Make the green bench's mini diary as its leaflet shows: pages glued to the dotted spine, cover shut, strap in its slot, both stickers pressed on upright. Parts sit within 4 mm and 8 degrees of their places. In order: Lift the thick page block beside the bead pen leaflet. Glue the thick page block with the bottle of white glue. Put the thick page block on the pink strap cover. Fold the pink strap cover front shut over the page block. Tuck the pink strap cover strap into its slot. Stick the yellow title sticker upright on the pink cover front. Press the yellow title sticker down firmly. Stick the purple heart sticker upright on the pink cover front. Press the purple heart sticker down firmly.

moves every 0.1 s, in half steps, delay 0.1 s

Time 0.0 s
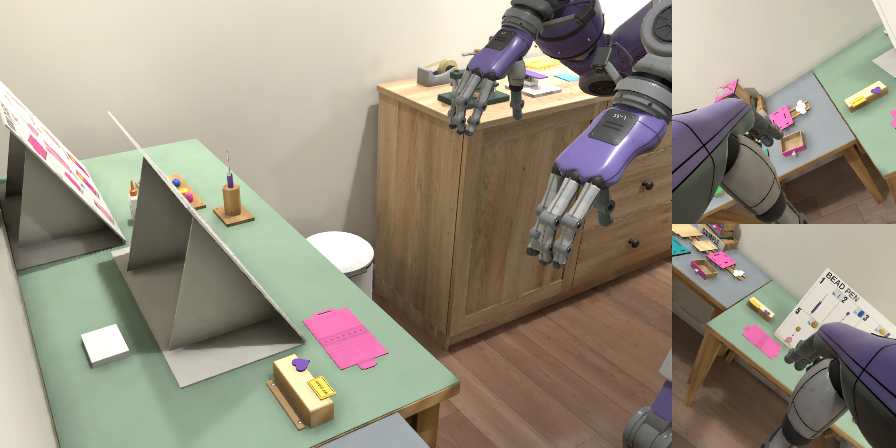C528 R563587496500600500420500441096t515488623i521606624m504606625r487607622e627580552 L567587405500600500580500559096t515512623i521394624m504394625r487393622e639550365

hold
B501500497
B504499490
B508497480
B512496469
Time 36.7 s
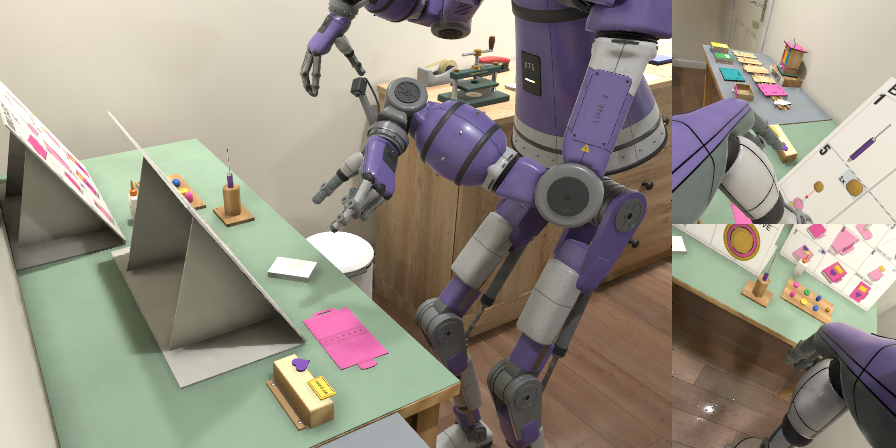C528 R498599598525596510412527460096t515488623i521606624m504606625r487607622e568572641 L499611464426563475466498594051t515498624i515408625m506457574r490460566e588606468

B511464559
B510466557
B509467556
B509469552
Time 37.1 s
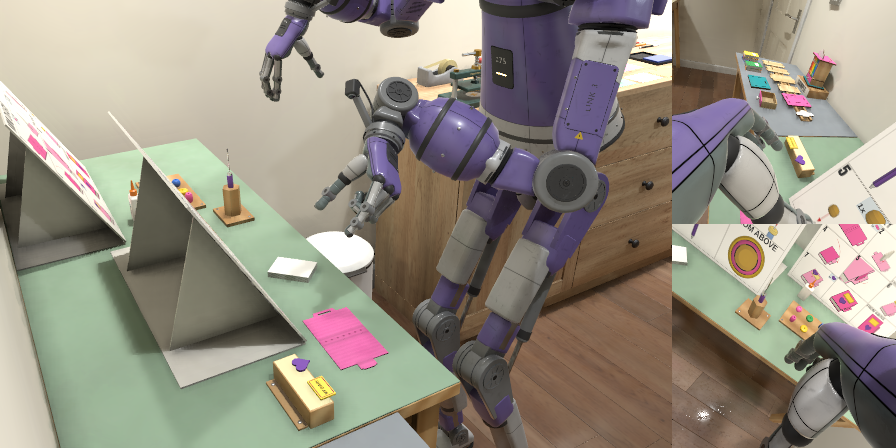C528 R476599592523596515421527445096t515488623i521606624m504606625r487607622e537572647 L502611460432563462450498586051t515498624i515408625m506457574r490460566e589606480

B509470549
B508471548
B507473544
B506475540
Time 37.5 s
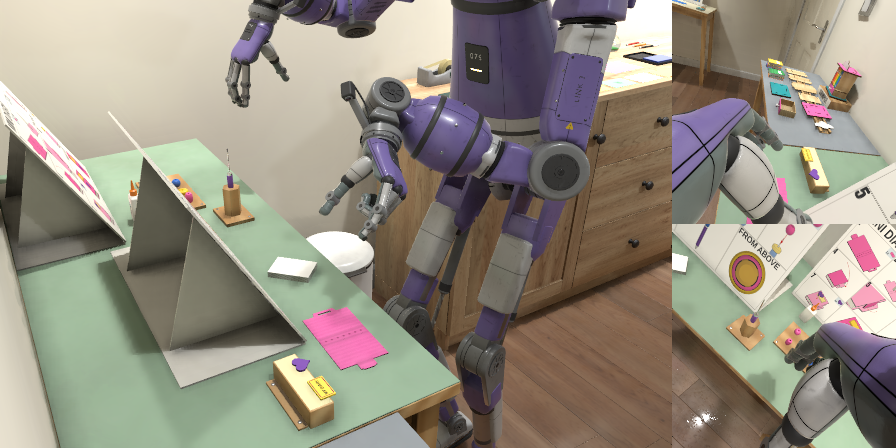C528 R460599584520596518430527434096t515488623i521606624m504606625r487607622e511572647 L505611457439563452437498578051t515498624i515408625m506457574r490460566e588606490

B506477537
B505480534
B505482529
B504485525
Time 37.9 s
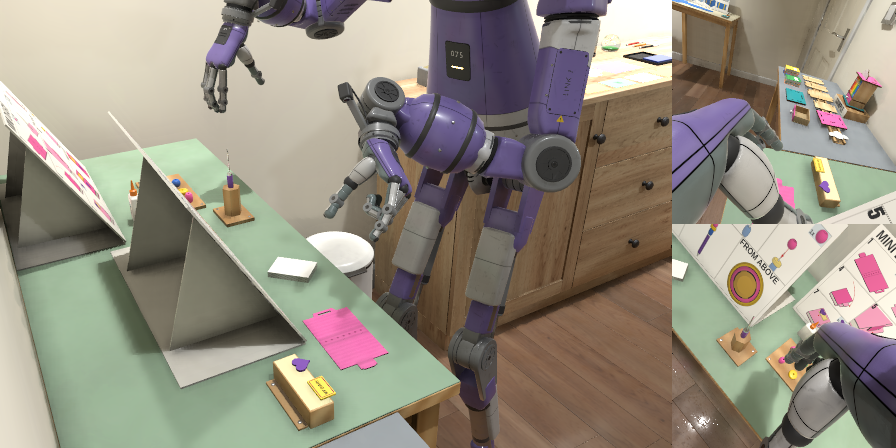C528 R449599576518596520438527427096t515488623i521606624m504606625r487607622e492572645 L508611456444563446429498570051t515498624i515408625m506457574r490460566e587606498

B503487520
B502490516
B502493512
B501496508
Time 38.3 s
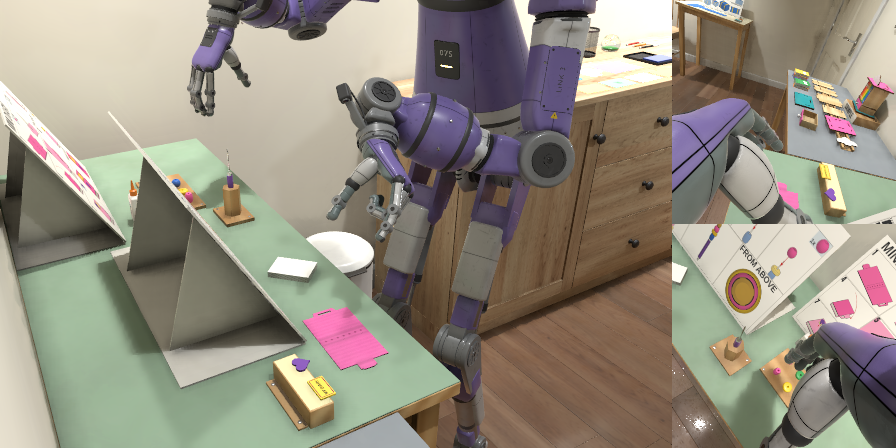C528 R444599572517596521442527423096t515488623i521606624m504606625r487607622e482572643 L509611455448563443425498566051t515498624i515408625m506457574r490460566e586606502

hold
hold
hold
hold
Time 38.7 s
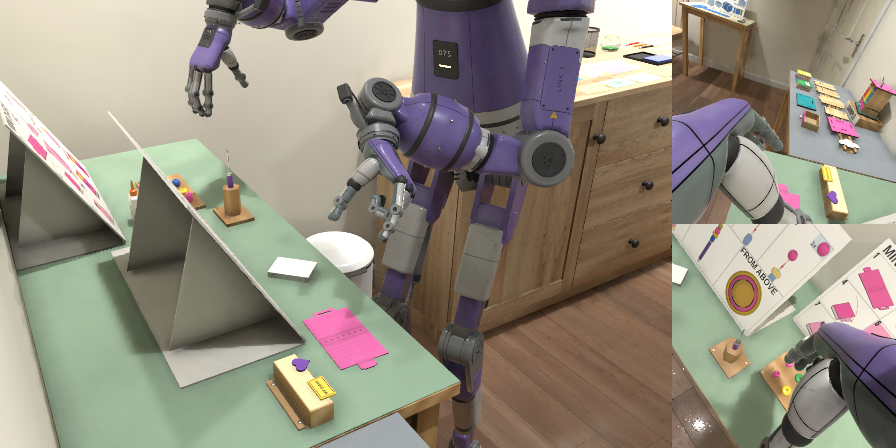C528 R443599571517596521443527422096t515488623i521606624m504606625r487607622e480573642 L510611455448563442424498565051t515498624i515408625m506457574r490460566e585606503

hold
hold
Ri501500500r500492501
Ri502500500m501500500r500462496
Rm502500500r502437471
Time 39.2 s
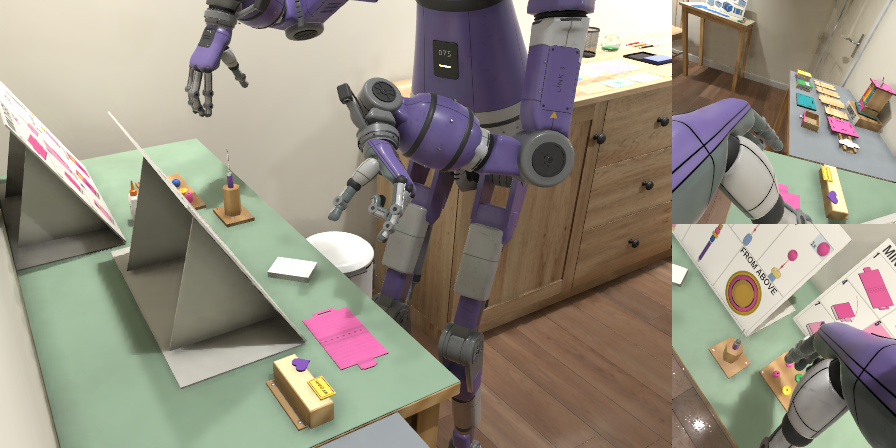C528 R443599571517596521443527422096t515488623i521606624m504606625r487605622e480573642 L510611455448563442424498565051t515498624i515408625m506457574r490460566e585606503

Ri502500500m502500500r502446450
Rr503472454
Rr501495472
Rr500500490
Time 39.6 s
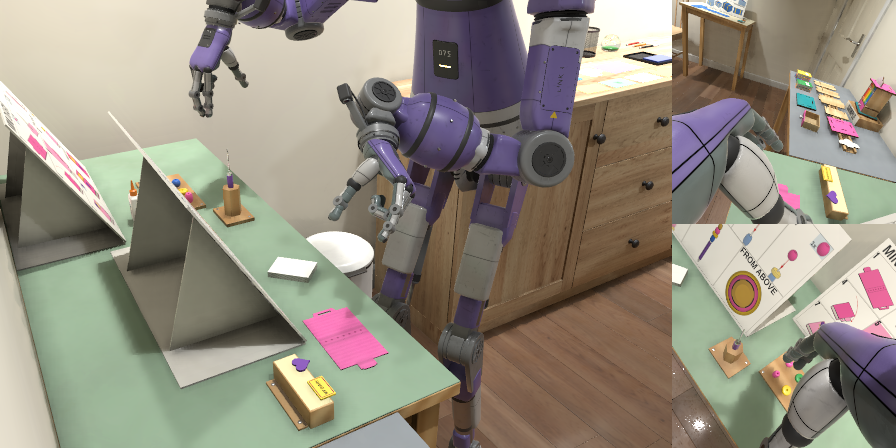C528 R443599571517596521443527422096t515488623i524605624m506606625r490540577e480573642 L510611455448563442424498565051t515498624i515408625m506457574r490460566e585606503

Rr500501495
R497510501494502498500t500505501i500492501m500494500 L511500498
R491526501487508493500t500511501i500486501m500489500 L530500494
R478544503475514487500t500511501i500486501m500488500 L555500488e549508524
